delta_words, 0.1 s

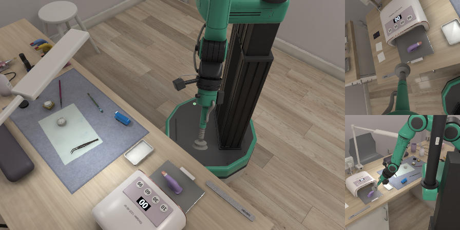R 77 660 401, -9 84 -54, -49 43 76, 40. Camera 812, 0 79 62, 100 0 0

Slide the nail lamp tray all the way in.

R down 26 tipaway 0
